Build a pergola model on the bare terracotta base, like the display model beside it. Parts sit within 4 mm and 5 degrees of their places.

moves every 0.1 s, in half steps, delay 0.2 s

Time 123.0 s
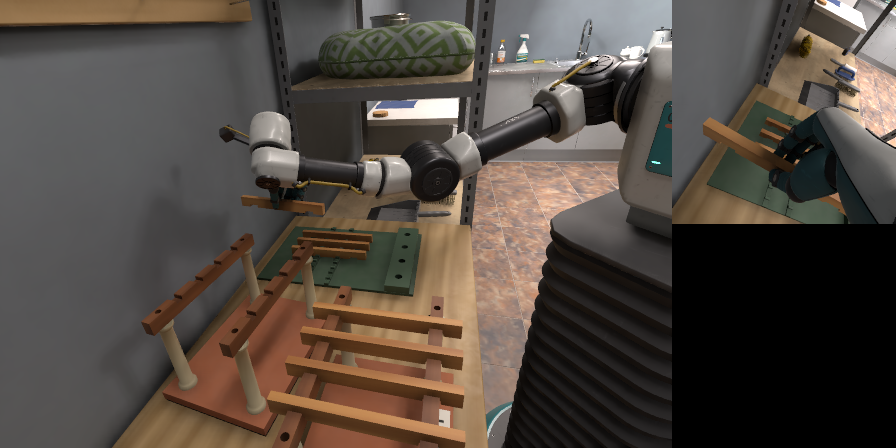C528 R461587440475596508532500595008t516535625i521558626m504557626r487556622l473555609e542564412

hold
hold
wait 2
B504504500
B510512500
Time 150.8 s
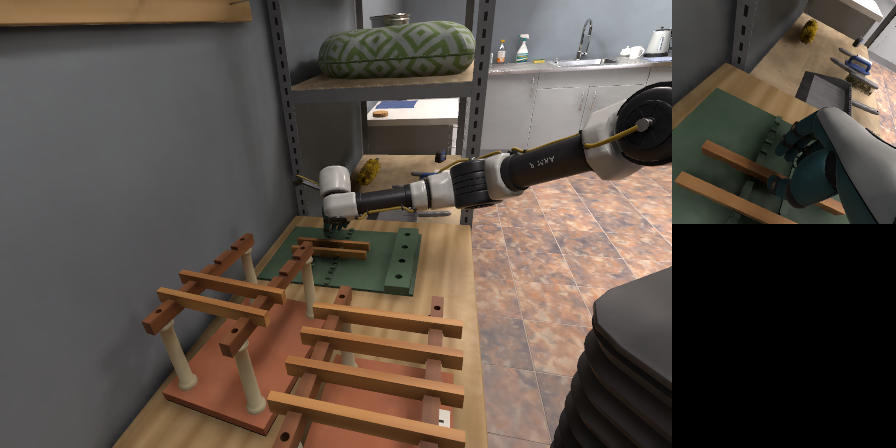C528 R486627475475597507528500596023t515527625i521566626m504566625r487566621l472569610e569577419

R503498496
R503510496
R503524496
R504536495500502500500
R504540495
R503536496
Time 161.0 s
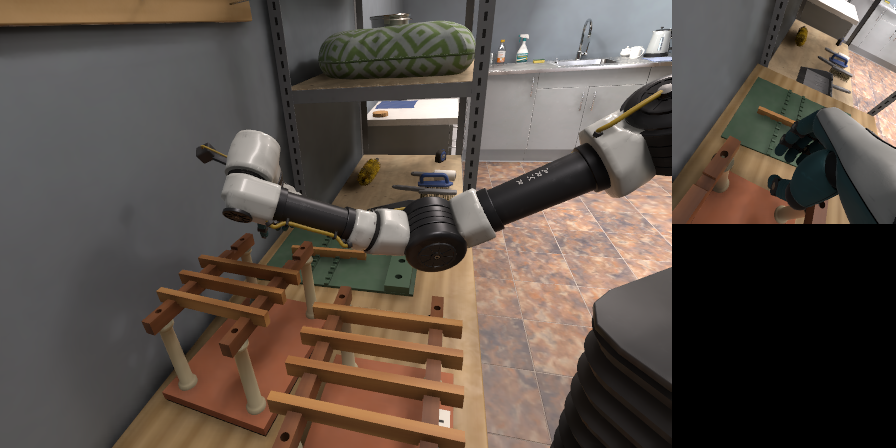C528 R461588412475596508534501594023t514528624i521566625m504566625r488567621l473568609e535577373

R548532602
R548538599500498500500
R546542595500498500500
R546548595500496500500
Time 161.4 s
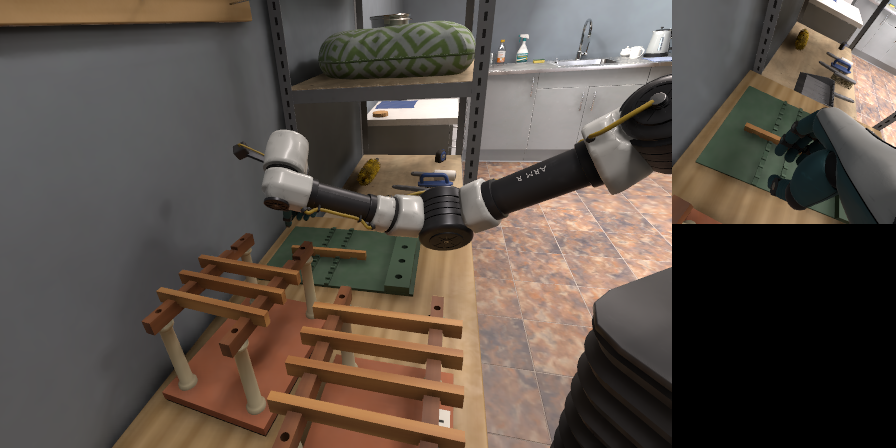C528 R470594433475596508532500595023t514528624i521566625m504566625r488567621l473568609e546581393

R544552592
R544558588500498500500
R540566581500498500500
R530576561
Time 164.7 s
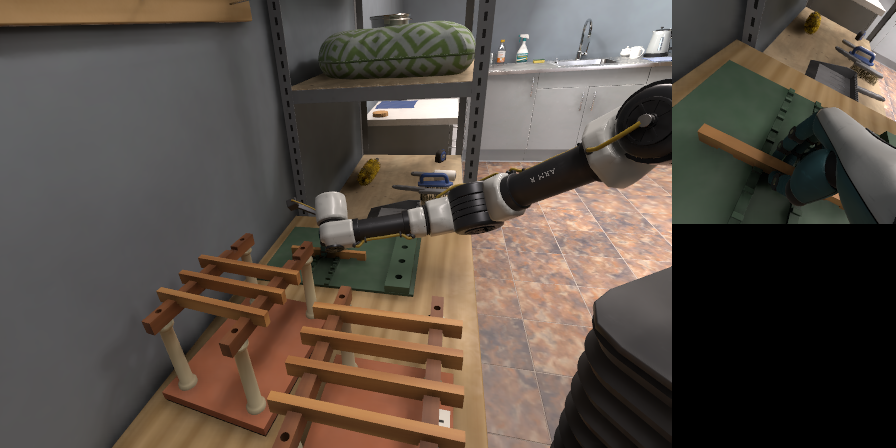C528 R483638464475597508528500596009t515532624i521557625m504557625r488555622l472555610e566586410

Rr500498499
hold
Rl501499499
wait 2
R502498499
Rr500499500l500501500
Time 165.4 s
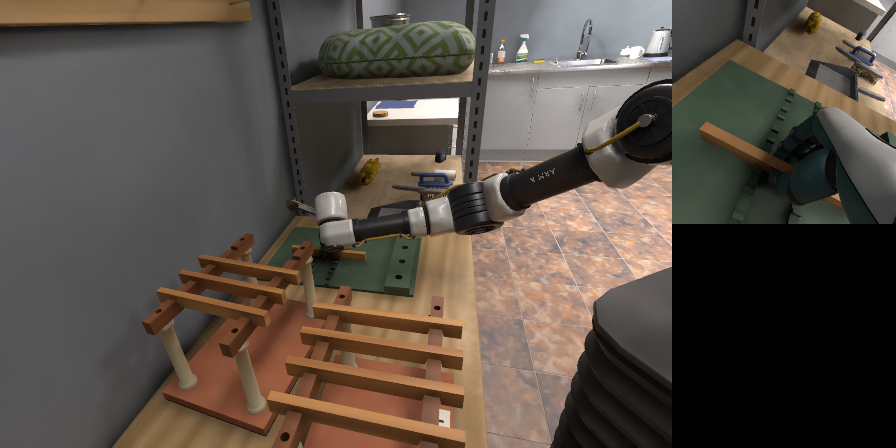C528 R483638463475597508528500596008t515533624i521556625m504556625r487555622l473554609e566586410

hold
R502496499
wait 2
R502482499
R502464499
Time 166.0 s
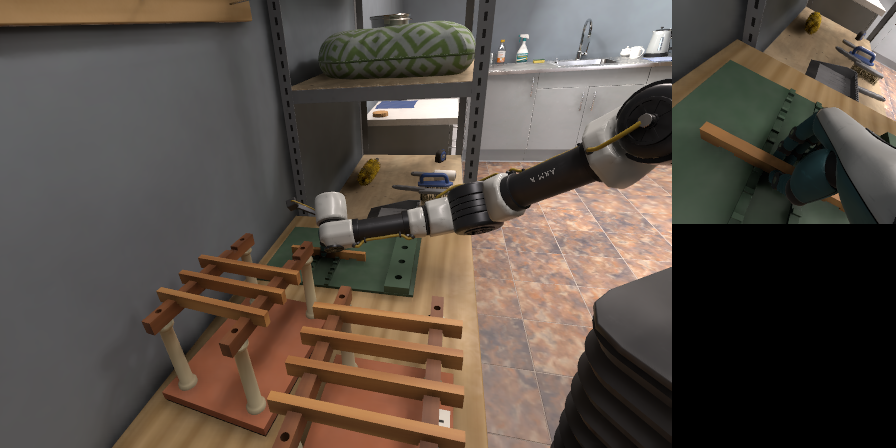C528 R483638463475597508528500596008t515533624i521556625m504556625r487555622l473555609e566586410

R502438499
R501418497r501498499
R501400497
R499390494
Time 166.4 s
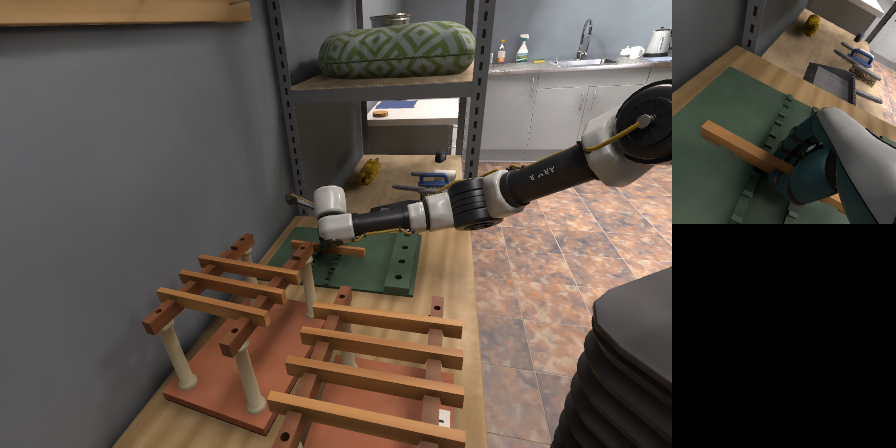C528 R483632464475597508528500596008t515533624i521557626m504556625r487555622l473555609e567584412

R495386491
R490384487
R482386480
R474394473
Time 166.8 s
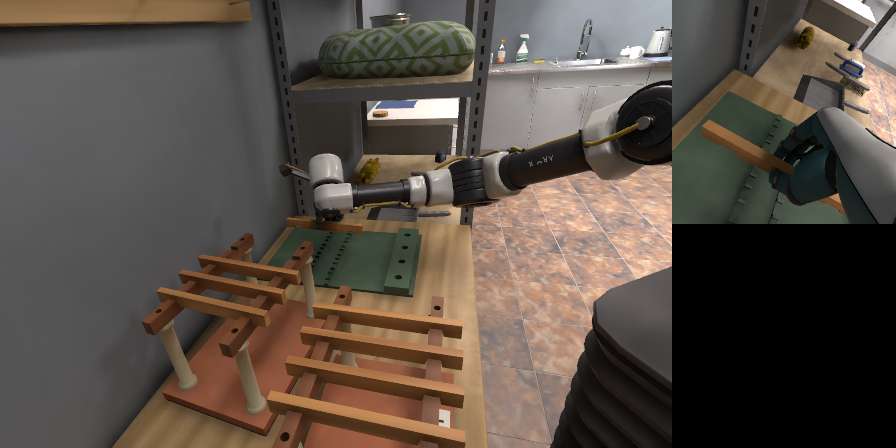C528 R482612463475597508528499596008t515533624i521557626m504556625r488555622l473555609e568575420

R460412461500502500500
R446430448
R432458432
R428480421500502500500
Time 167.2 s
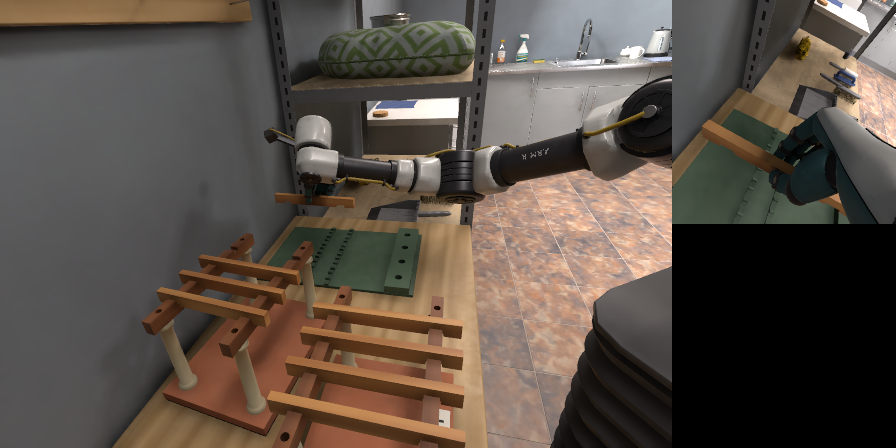C528 R477592458475597508529500596008t515533624i521557626m504556625r488555622l473555609e558572415

R434494411
R443496401
R459496397
R472496392501502502500
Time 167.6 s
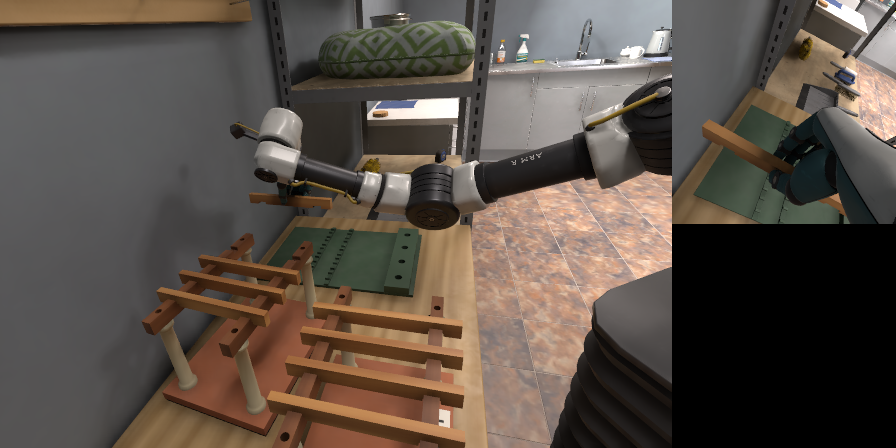C528 R463587444476597507530500595008t515533624i521557626m504556625r488555622l473555609e540571394

R484498390
R490498389500502500500
R495496393
R496496403500502500500
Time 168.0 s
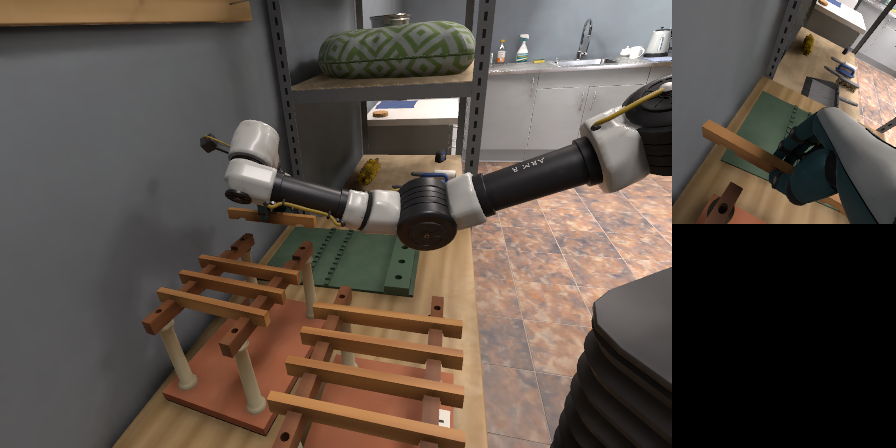C528 R456587423475597508531500595008t515533624i521557626m504556625r488555622l473555609e533571378

R499496420
R500496443
R500496468
hold
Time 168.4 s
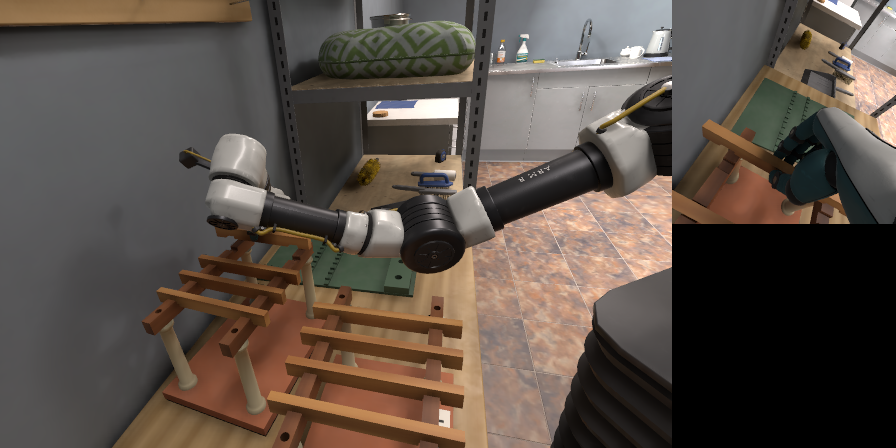C528 R455587403476597509532499595008t515533624i521557626m504556625r488555622l473555609e532573366

hold
R504496500
Rt499508498
hold
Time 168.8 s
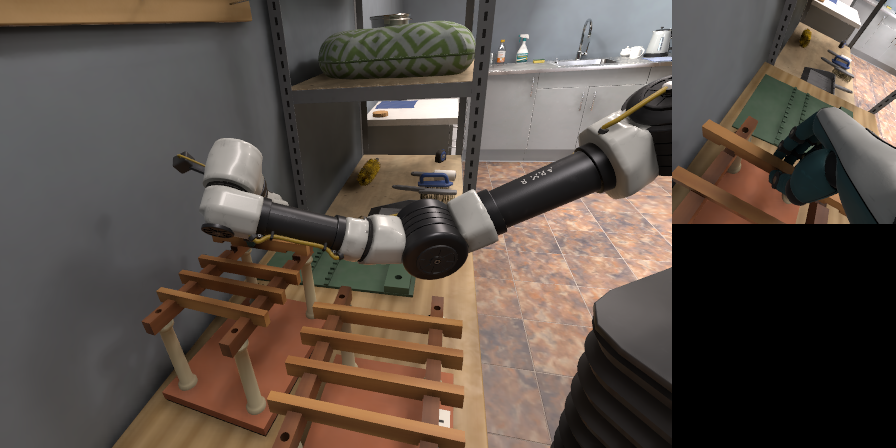C528 R454587400476597509532499595008t515533624i521557626m504556625r488555622l473555609e532573364

hold
hold
R503498501
R504500503
R505504502503500501500
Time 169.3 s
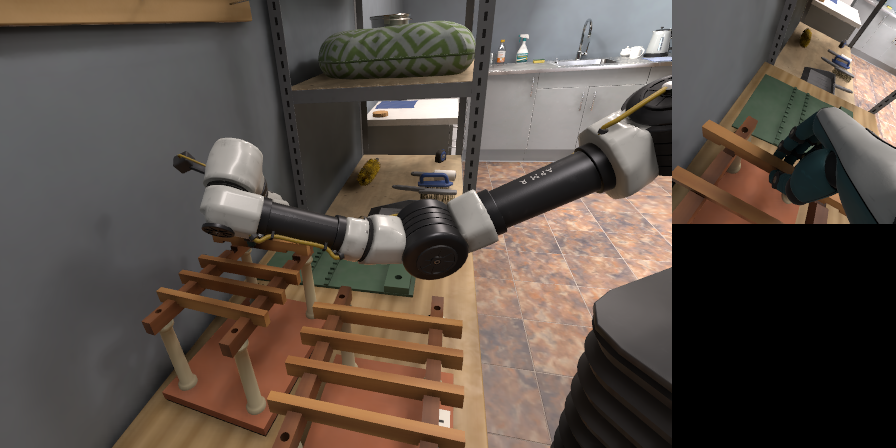C528 R454587400476597509532500595008t515533624i521557626m504556625r488555622l473555609e532573364

R505506502503498501500
R504508500503498501500
R504508500
R503508498503500501500
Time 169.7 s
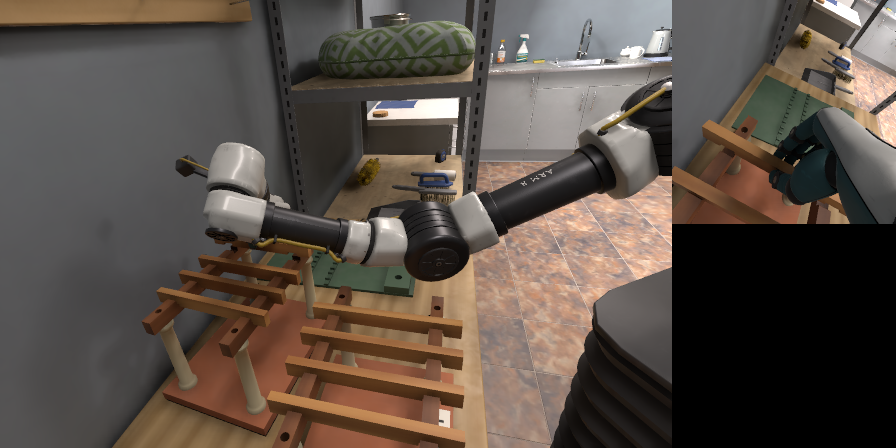C528 R455589400475596510531498595008t515533624i521557626m504556625r488555622l473555609e532574364

R502508499
R502506499
R503506498
R503506498
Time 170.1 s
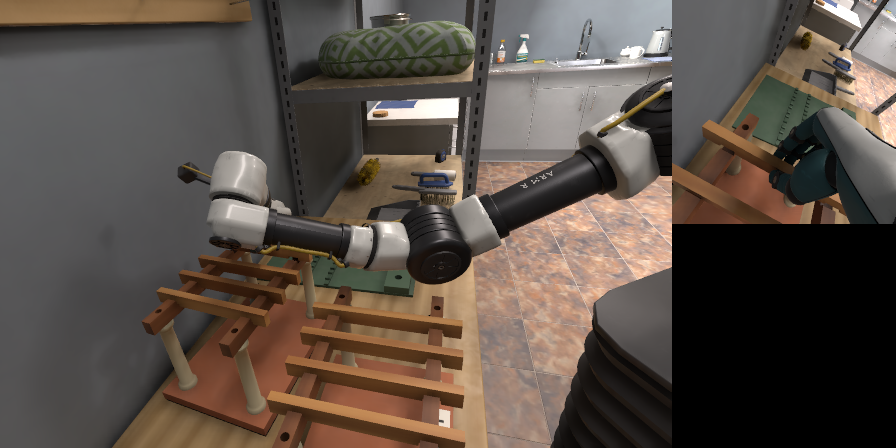C528 R455591400475596511531497595008t515533624i521557626m504556625r488555622l473555609e533576364

R503506498
R504506500
R503506498
R502506499
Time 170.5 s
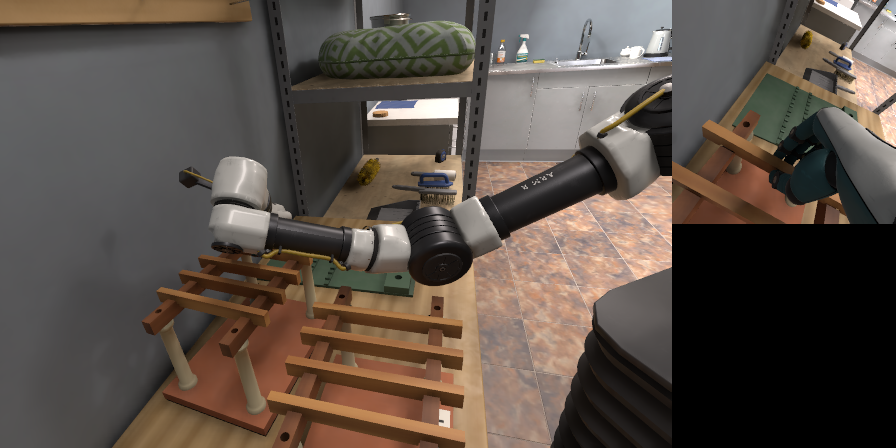C528 R455593400475596511531497595008t515533624i521557626m504556625r488555622l473555609e534577364

R502506499
R504504500
hold
R502496499
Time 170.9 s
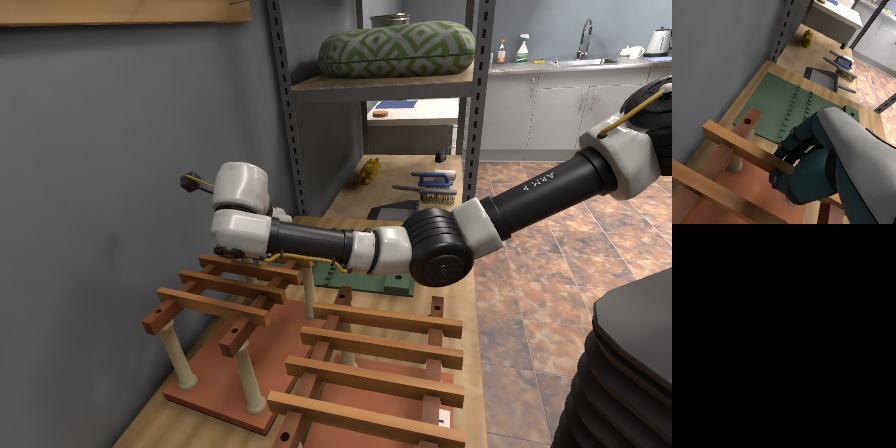C528 R455595400475596511531497595008t515533624i521557626m504556625r488555622l473555609e534577364

R502496499
hold
hold
hold
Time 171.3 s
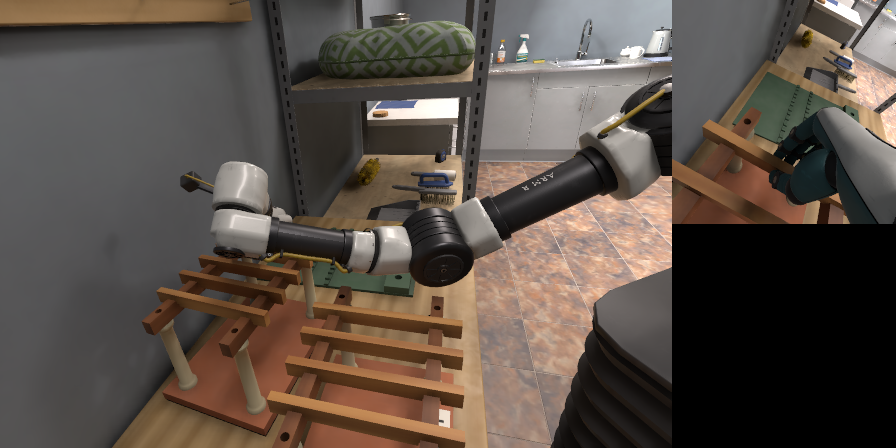C528 R455595400475596511531497595008t515533624i521557626m504556625r488555621l473555609e534577364

hold
Rt499505499i500497499m500499500r500499500
Rt500501500i500499500m500499500r500499500
Rt500499500i500502500m500502500r500502500l500502500
Rt500497500i500504500m500504500r500504500l500504500
Rt500494500i500509500m500507500r500507500l499508500
Ri500507500m500507500r500508500l499510500
Rt500499500i500504500r500506500l500507500
Rr500504500
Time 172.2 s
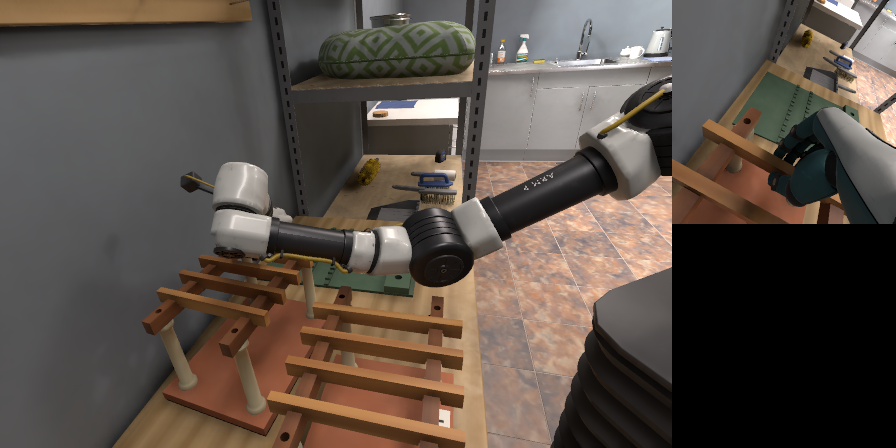C528 R455595400475596511531497595016t515530624i521561626m504560625r488559622l472560609e534577364

R503492498t500501500i500501500m500502500r500503500l501503500
R503482498l500502500
R503468498t500493500i500507500m500508500r500508500l500508500
R504452500498500501500t500485500i500514500m500513500r500510500l500512500
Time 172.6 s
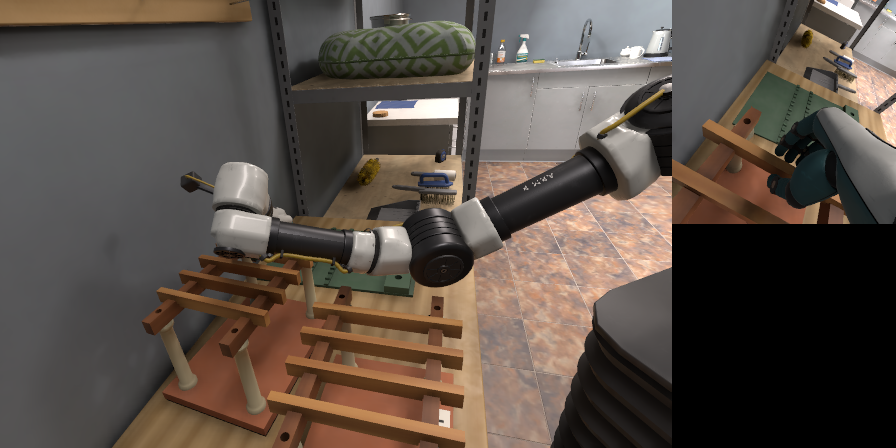C528 R455595400475596511531497595022t515528624i521565626m504565625r488565622l473567609e534577364

R504444500m500513500r500511500
R503446501497500502500r500509500l500507500
R502458499497500502500l500504500
R502476499
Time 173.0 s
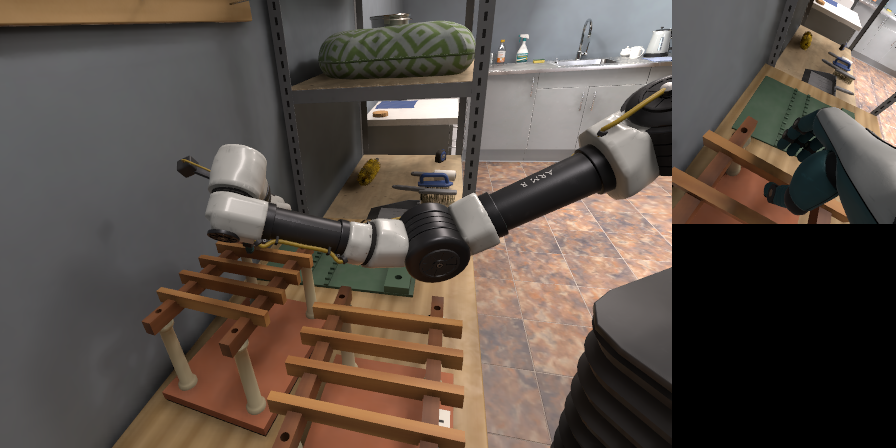C528 R455587401475596510531498595046t515516625i521578626m504577625r488576622l473579609e532574364

hold
hold
R511496515500496500500
R519496533500490500500
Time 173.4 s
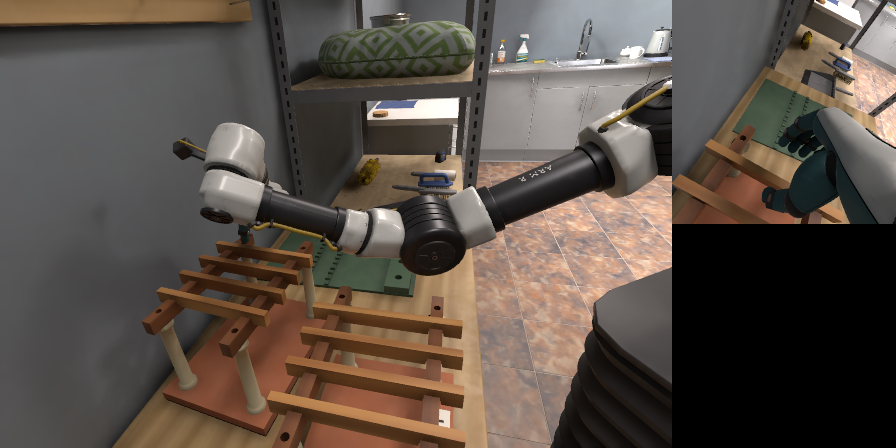C528 R455582401474596509531500595052t515513624i521580626m504580625r488581622l473582609e531572364

R528494558500486500500
R533492571500484500500
R539492586500480500500
R542492591499478498500
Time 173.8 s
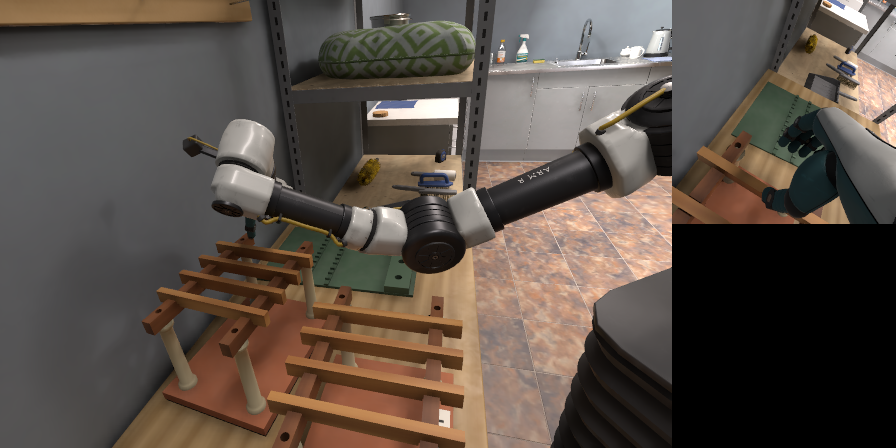C528 R457582406474596507526500597052t515513624i521580626m504580625r488581622l473582609e534575371

R542492596499478498500
R541490594500478500500
R539492586500478500500
R536492576502480499500
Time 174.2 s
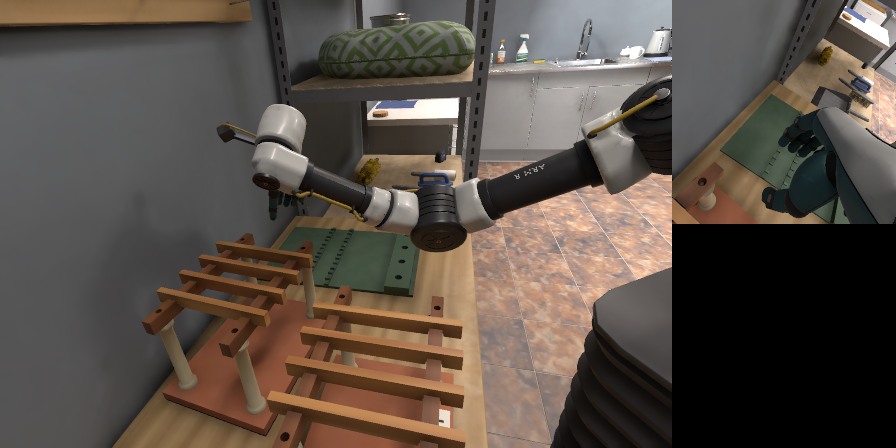C528 R464582424474596503512501599052t515513624i521580626m504581625r488581622l473582609e542578391

R528492558500486500500
R521492541500490500500
R512494521
R506496506
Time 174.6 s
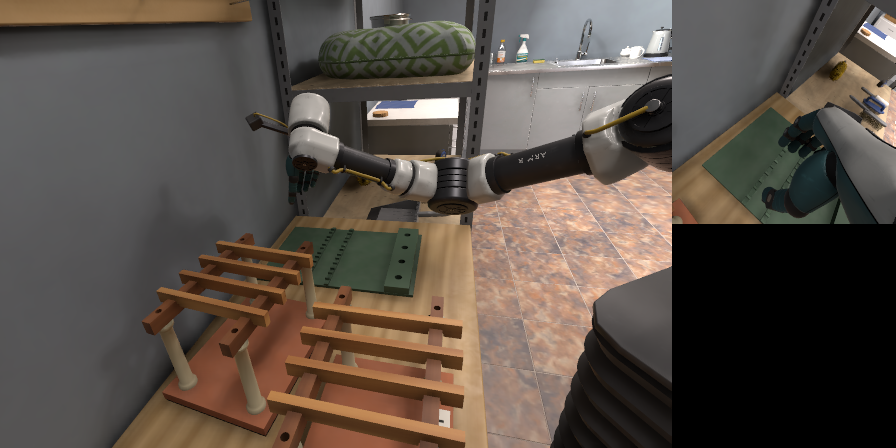C528 R471581440474597500499500600052t515513624i521580626m504581625r488581622l473582609e556572413

hold
hold
R502496499
hold
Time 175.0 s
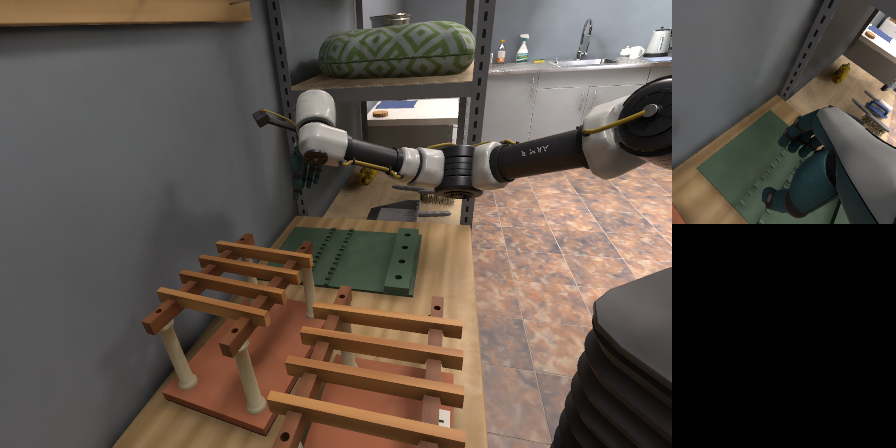C528 R472581443474597499497500600052t515513624i521580626m504581625r488581622l473582609e560569418

hold
hold
hold
hold
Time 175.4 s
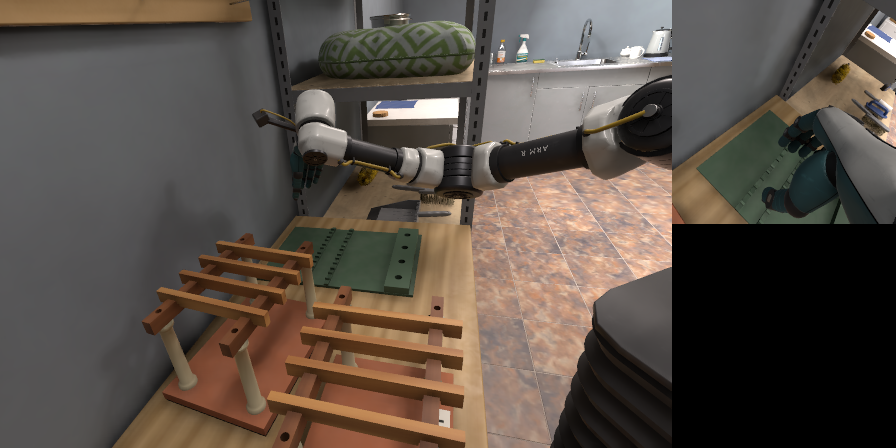C528 R472581443474597499497500600052t515513624i521580626m504581625r488581622l473582609e560569418

hold
hold
hold
hold
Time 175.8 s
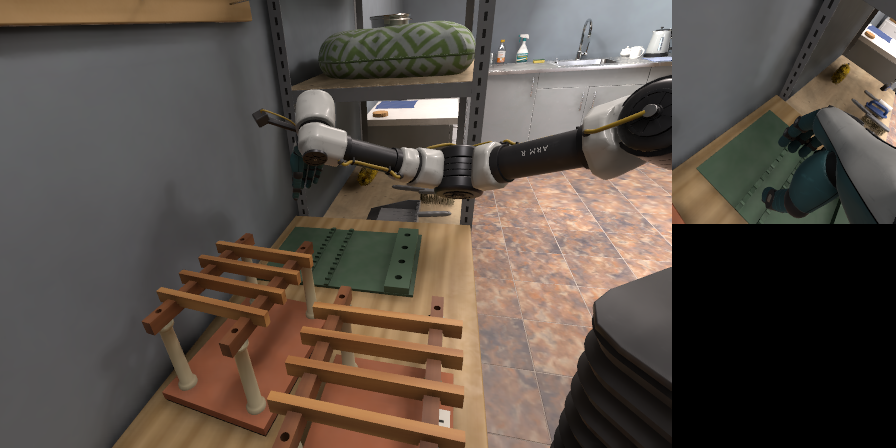C528 R472581443474597499497500600052t515513624i521580626m504581625r488581622l473582609e560569418

done
